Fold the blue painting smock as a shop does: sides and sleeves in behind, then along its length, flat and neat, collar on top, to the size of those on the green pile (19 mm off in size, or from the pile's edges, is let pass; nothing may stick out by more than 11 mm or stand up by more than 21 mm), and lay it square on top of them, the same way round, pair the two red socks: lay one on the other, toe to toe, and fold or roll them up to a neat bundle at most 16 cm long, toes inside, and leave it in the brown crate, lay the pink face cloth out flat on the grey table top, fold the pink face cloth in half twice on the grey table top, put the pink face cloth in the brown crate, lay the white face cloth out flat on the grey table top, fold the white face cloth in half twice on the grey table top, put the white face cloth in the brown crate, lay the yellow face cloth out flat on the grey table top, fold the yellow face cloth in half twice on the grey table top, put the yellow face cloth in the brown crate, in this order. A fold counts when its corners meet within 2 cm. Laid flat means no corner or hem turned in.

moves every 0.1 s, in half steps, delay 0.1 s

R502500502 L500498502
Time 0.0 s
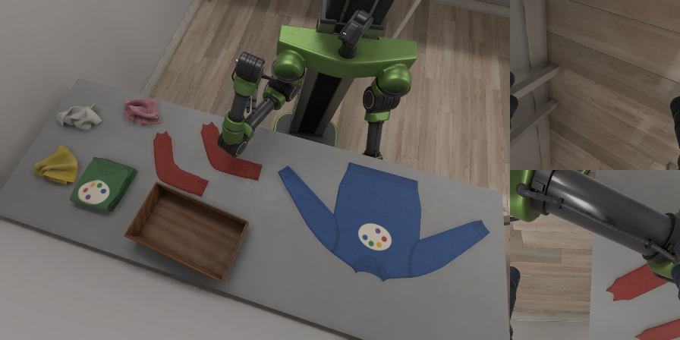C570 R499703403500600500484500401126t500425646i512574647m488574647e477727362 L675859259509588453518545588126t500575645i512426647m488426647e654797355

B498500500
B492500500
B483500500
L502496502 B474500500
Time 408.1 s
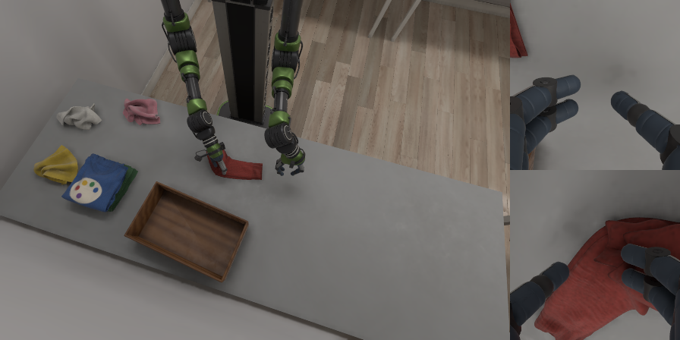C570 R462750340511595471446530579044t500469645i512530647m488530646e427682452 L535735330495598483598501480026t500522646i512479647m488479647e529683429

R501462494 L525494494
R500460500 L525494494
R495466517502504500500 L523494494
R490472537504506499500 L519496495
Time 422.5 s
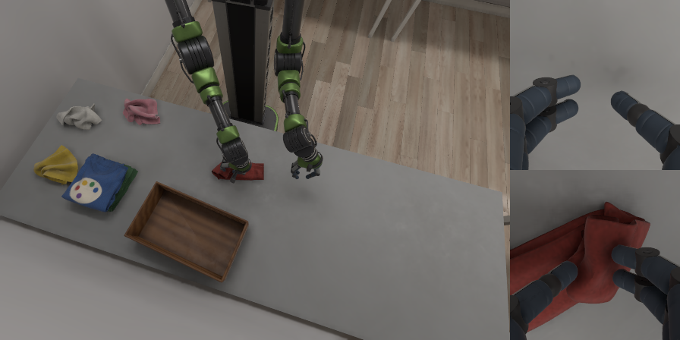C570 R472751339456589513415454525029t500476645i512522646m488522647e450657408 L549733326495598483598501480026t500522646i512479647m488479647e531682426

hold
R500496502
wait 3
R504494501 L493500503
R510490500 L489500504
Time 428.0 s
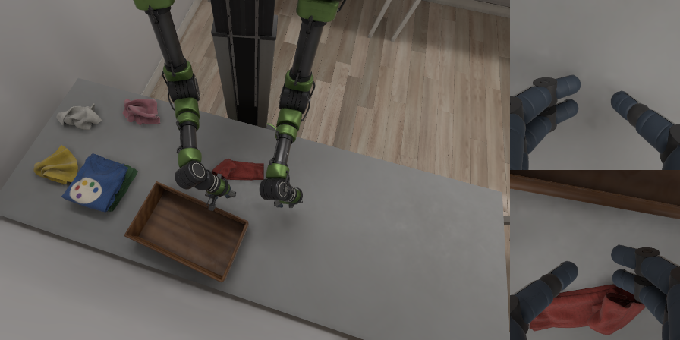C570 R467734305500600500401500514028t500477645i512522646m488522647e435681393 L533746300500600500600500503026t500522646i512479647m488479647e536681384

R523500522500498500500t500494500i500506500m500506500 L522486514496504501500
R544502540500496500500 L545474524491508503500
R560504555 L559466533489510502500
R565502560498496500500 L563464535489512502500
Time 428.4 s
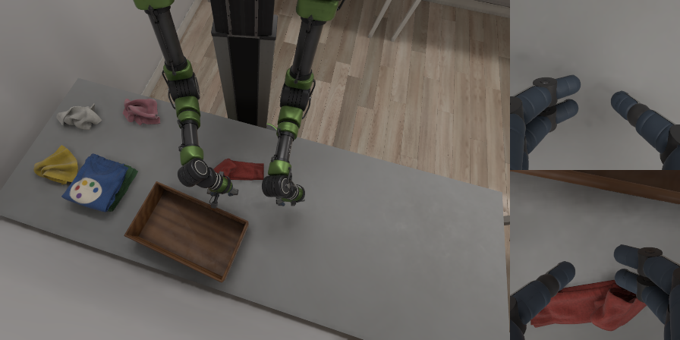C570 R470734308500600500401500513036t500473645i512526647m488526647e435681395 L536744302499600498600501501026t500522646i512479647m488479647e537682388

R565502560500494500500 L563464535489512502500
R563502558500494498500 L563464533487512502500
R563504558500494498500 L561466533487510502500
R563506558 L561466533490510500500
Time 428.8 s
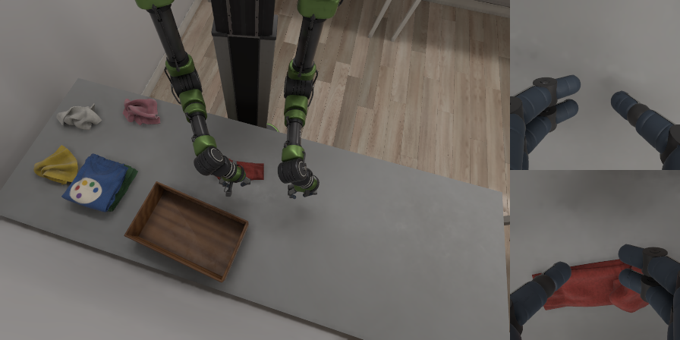C570 R481734319499600500400499510040t500471645i512528647m488528647e435683402 L548738308497600491600502493026t500522646i512479647m488479647e540683400

R563518560500494502500 L562468529492506501500
R563532560499494504500 L565468525494504501500
R562542562501494506500 L563470523
R560546561501494506500 L563472521496500499500
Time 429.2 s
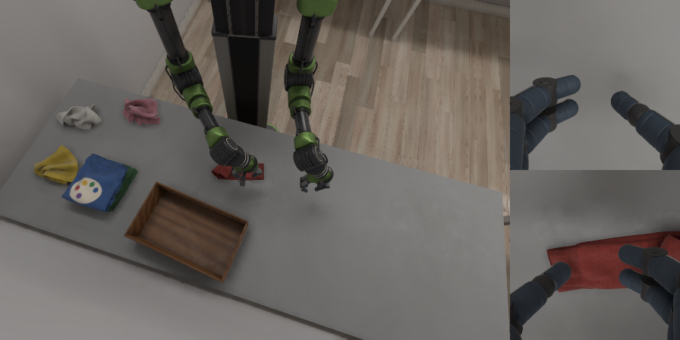C570 R494738331498600500400498506040t500471645i512528647m488528647e435683407 L560731313495599486599503489026t500522646i512479647m488479647e541683410

R561544559501494506500 L563472521496500499500
R557542557501494506500 L559474520496500499500
R540528539 L540480515
L519490509
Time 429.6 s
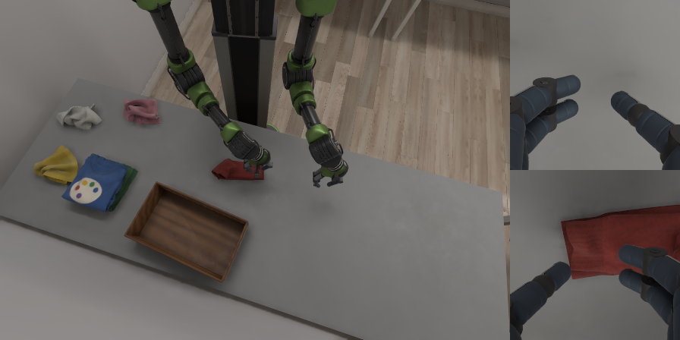C570 R504746340493600500400493503040t500471645i512528647m488528647e436683408 L570727317495599484599503488026t500522646i512479647m488479647e540683412

R505502507
L500498502
hold
hold
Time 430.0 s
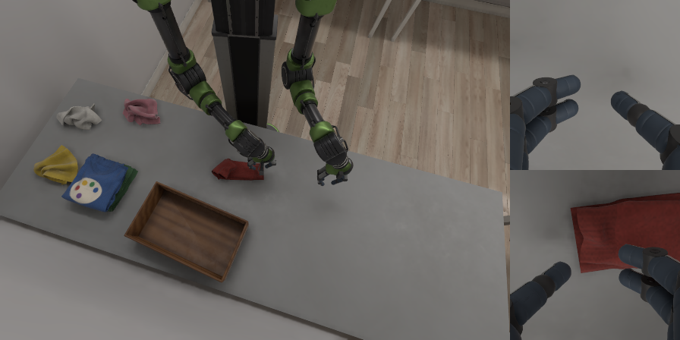C570 R506747342493600500400493502040t500471645i512528647m488528647e437683408 L573726317495598483599503488026t500522646i512479647m488479647e539683412

hold
R496516499
R494532497500500502500
R495542495
R495542495500500502500
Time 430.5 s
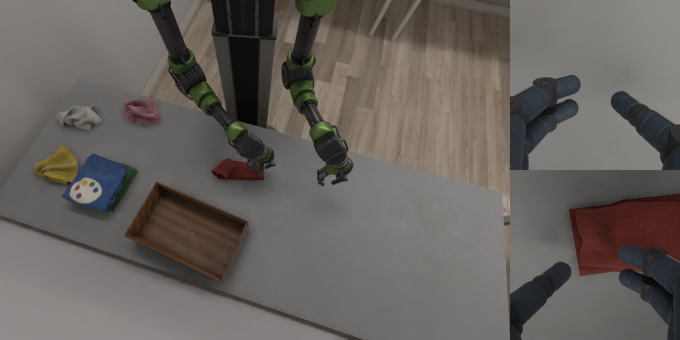C570 R506750342493600500400493502040t500471645i512528647m488528647e437683408 L573726317495598483599503488026t500522646i512479647m488479647e539683412

R496534497
R498524500
R500516502
R500516502
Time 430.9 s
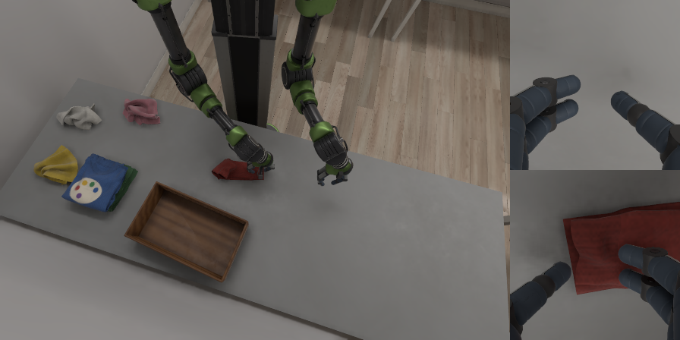C570 R505757341492600500400492502040t500471645i512528647m488528647e438683406 L573726317495598483599503488026t500522646i512479647m488479647e539683412

R498516502
R498514502
R498510502
hold
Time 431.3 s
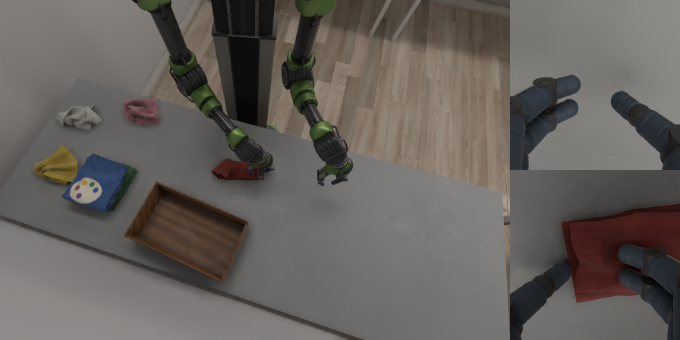C570 R505760341492600500400492502040t500471645i512528647m488528647e438683406 L573726317495598483599503488026t500522646i512479647m488479647e539683412

hold
hold
R496502501t500504500i500495500m500495500
R493502503
R489502502i500495500m500495500
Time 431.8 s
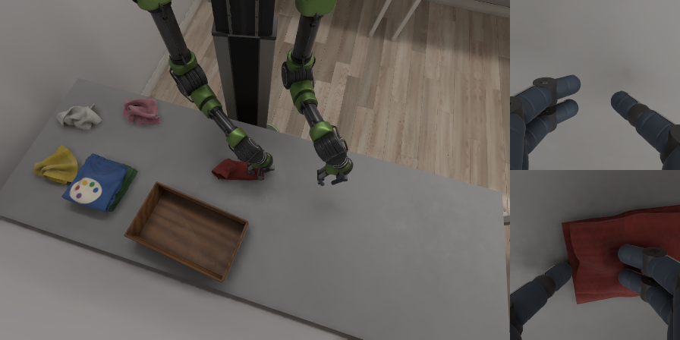C570 R505760341492600500400492502037t500472645i512527647m488526647e438683406 L573726317495598483599503488026t500522646i512479647m488479647e539683412

R489502504t500504500i500495500m500495500
R489502504t500504500i500495500m500495500
R489502502i500495500m500495500
R489502502t500504500i500495500m500495500
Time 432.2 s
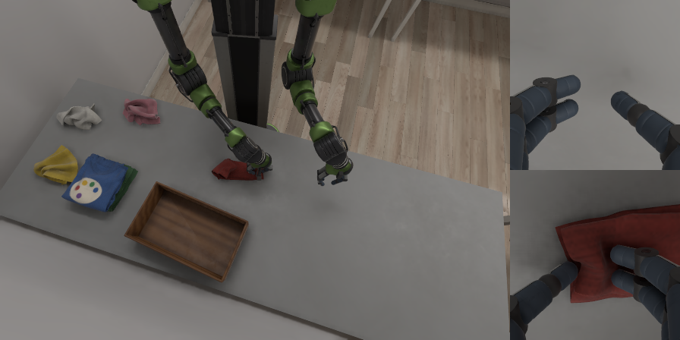C570 R504760341492600500400492502026t500477645i512521646m488520646e438683406 L573726317495598483599503488026t500522646i512479647m488479647e539683412

R489502502t500504500i500496500m500496500
R489502502i500496500m500496500
R489502502t500504500i500496500m500496500
R489502502t500504501i500496501m500496501
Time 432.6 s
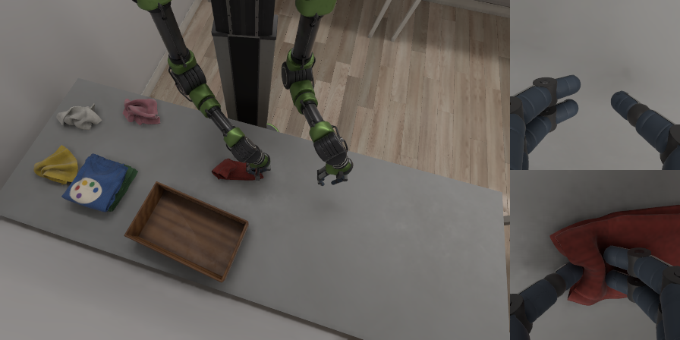C570 R502760341492600500400492502017t500481645i512515646m488515646e437683407 L573726317495598483599503488026t500522646i512479647m488479647e539683412

R489502502i500497501m500497501
R489502502t500504501i500496501m500496501
R489502504t500506500i500496500m500496500
R489502504t500506499i500495500m500495500
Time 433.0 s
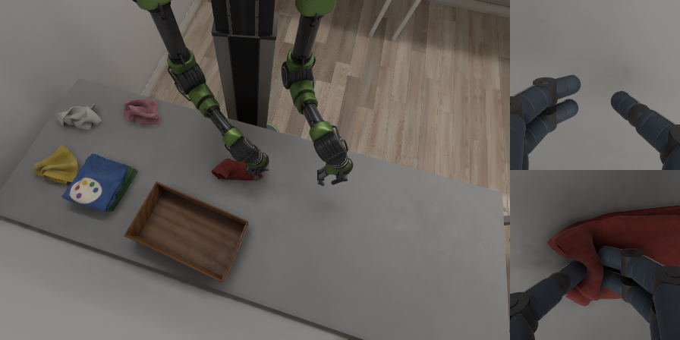C570 R501760341492600500400492502009t500484646i512510647m488510646e437683408 L573726317495598483599503488026t500522646i512479647m488479647e539683412

Rt500507499i500495500m500495500
R493504503t500503499i500495500m500495500
Rt500502499i500495500m500495500
R495504503i500494500m500497500
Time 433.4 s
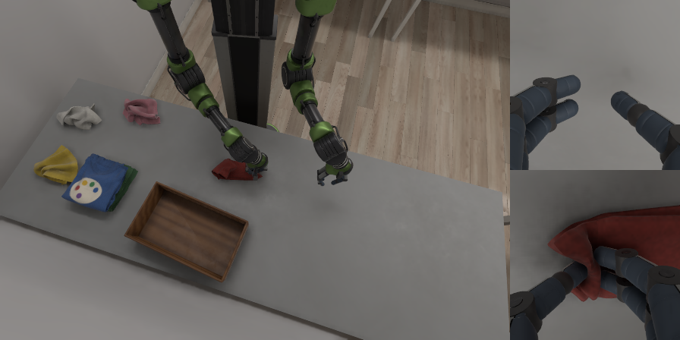C570 R500760341492600500400492502004t500486647i512507647m488507647e436683408 L573726317495598483599503488026t500522646i512479647m488479647e539683412

Ri500494500m500499500
Rt500508497i500495498m500495498
Rt500519492i500488494m500487494
Rt500527486i500482489m500480490
Rt500529484i500480489m500479489
Ri500480489
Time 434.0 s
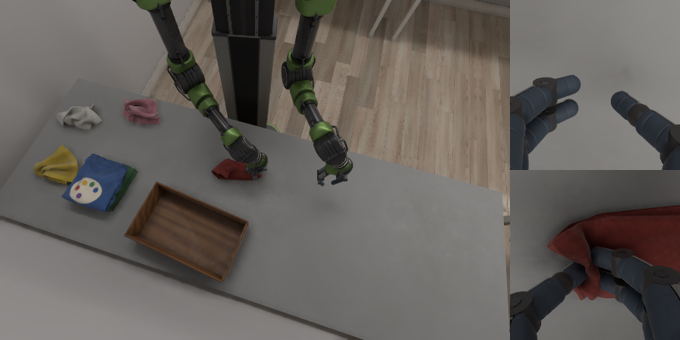C570 R500760341492600500400492502001t500487646i512504646m488505647e436683408 L573726317495598483599503488026t500522646i512479647m488479647e539683412

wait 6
R495496503
R493486503498500498500
R493480503499500496500
R493476503499500494500
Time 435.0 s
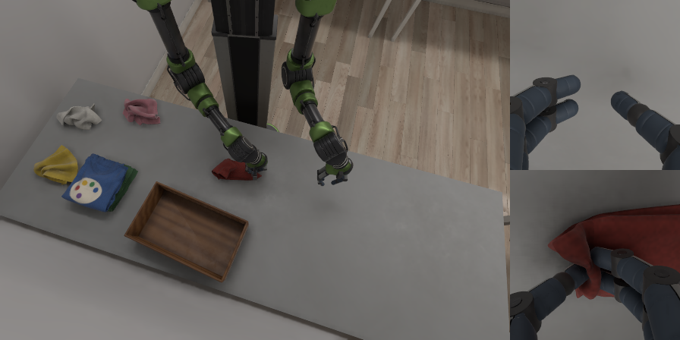C570 R499759341492600500400492502000t500488645i512504646m488505647e436683409 L573726317495598483599503488026t500522646i512479647m488479647e539683412

R493476503499500494500
R491474503499500494500
R489476502499502492500
R486476502500502488500
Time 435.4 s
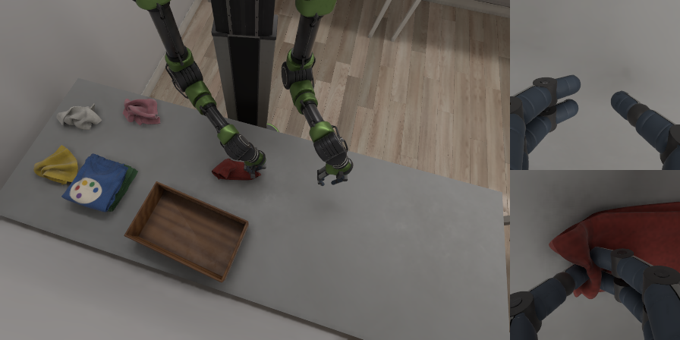C570 R498755341496600499400496502000t500489645i512504646m488505647e434683411 L573726317495598483599503488026t500522646i512479647m488479647e539683412

R483478503500502486500
R481478503500500486500
R481478503498500486500
R481478503498502486500
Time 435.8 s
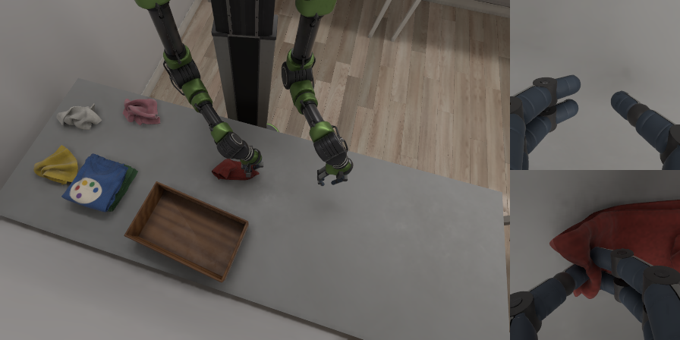C570 R496751341504600500400504503000t500489645i512504646m488505647e431684415 L573726317495598483599503488026t500522646i512479647m488479647e539683412

R483480503498502487500
R483480503500502488500
hold
R494492501
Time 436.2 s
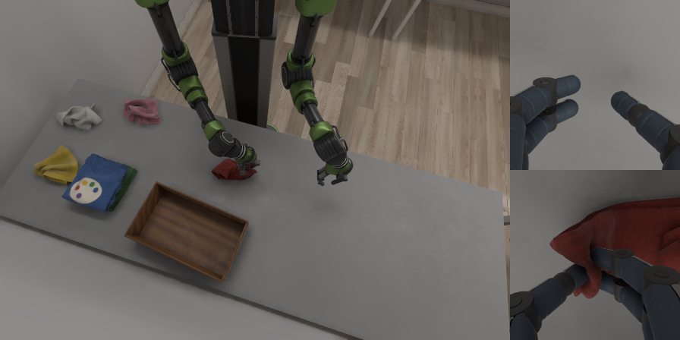C570 R493747341512599499401512504000t500489645i512504646m488505647e429683419 L573726317495598483599503488026t500522646i512479647m488479647e539683412

hold
hold
hold
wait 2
R489496502499500494500
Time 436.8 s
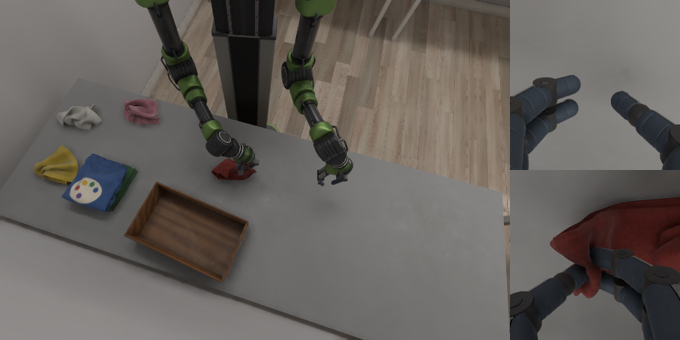C570 R493746341513599499401513504000t500489645i512504646m488505647e429683419 L573726317495598483599503488026t500522646i512479647m488479647e539683412

R481492503498502487500
R473490503499502484500
R473490503499502482500
R473490503499502484500
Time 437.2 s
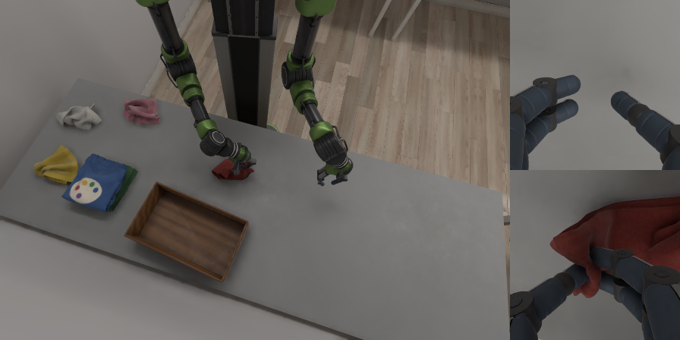C570 R489745341521598499402521505000t500489645i512504646m488505646e428683422 L573726317495598483599503488026t500522646i512479647m488479647e539683412

R473490503499504484500
R473488503499504484500
R473488503499504484500
R473494503499502484500
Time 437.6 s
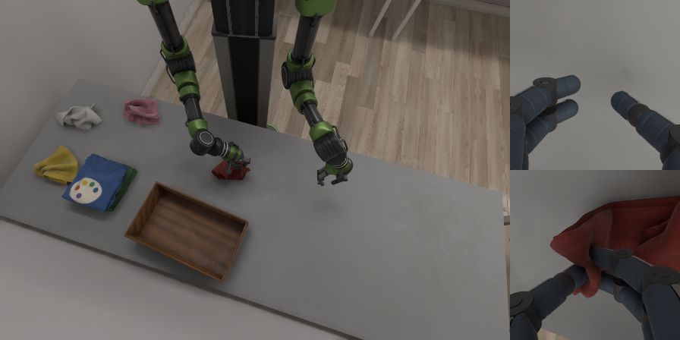C570 R484743342532595498406532507000t500489645i512504646m488505646e428683427 L573726317495598483599503488026t500522646i512479647m488479647e539683412

R473500501499502484500
R471504501499502484500
R471504501497504483500
R473504503499504484500
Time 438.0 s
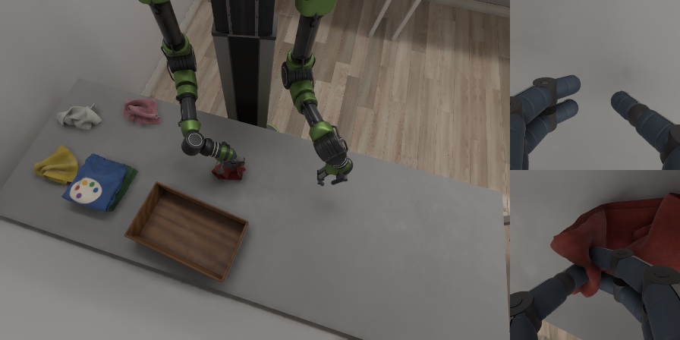C570 R480743342542591496410542508000t500489645i512504646m488505646e429682429 L573726317495598483599503488026t500522646i512479647m488479647e539683412

R473504503499504484500
R473504501499502484500
R473506501496502485500
R475506502498502487500
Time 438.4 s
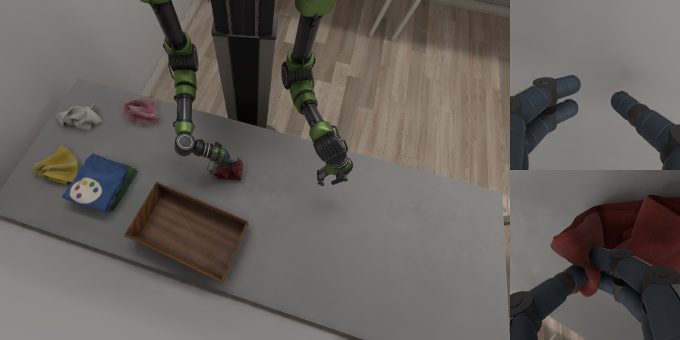C570 R476744342550586495414550509000t500489645i512504646m488504646e430682430 L573726317495598483599503488026t500522646i512479647m488479647e539683412

R477510502498502489500
R479510503499504492500
R481512503499504492500
R481512503499504492500
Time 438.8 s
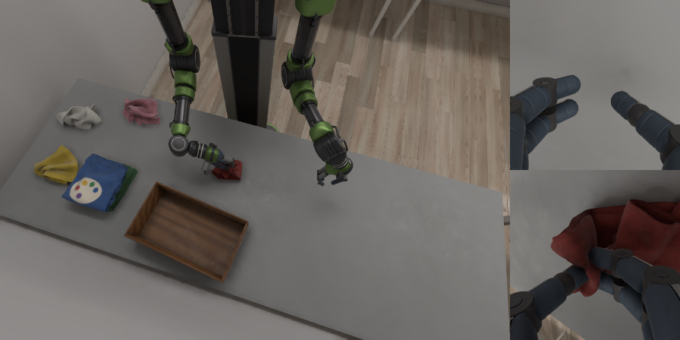C570 R472745342555583493418556510000t500489645i512504646m488504646e432682429 L573726317495598483599503488026t500522646i512479647m488479647e539683412

R479512503497502491500
R479512503497502491500
R481512503499502492500
R487508502
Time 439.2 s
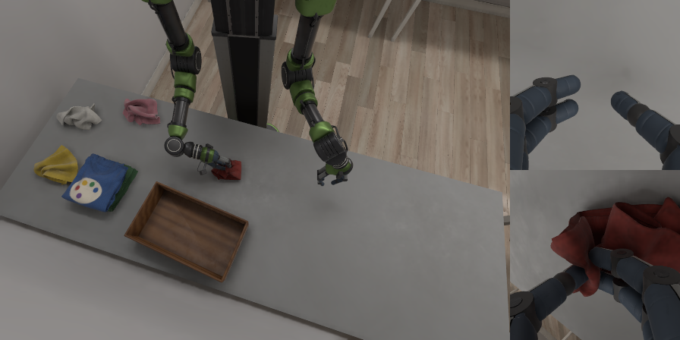C570 R468748342560580491421560511000t500489645i512503646m488504646e433683429 L573726317495598483599503488026t500522646i512479647m488479647e539683412

R494502501
hold
hold
hold
hold
